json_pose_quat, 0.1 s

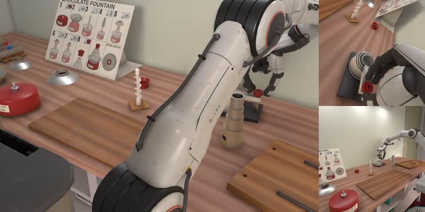R 722 -1 99, 1 0 -100, 10 99 0, 32, tips 21 40 177, 34 92 178, 9 93 178, -14 57 93, -30 56 84. Base. Camera -211 -209 553, 73 46 -50, 53 -85 0
{"arm": {"position": [0.722, -0.001, 0.099], "rotation": [0.007, 0.051, 0.999, -0.001], "gripper": 0.032, "thumb": [0.021, 0.040, 0.177], "index": [0.034, 0.092, 0.178], "middle": [0.009, 0.093, 0.178], "ring": [-0.014, 0.057, 0.093], "little": [-0.030, 0.056, 0.084]}, "base": [0.000, 0.000, 0.000]}

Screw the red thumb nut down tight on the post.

{"arm": {"position": [0.721, -0.001, 0.098], "rotation": [-0.003, -0.067, 0.998, 0.000], "gripper": 0.022, "thumb": [0.021, 0.046, 0.177], "index": [0.034, 0.089, 0.179], "middle": [0.009, 0.088, 0.178]}}
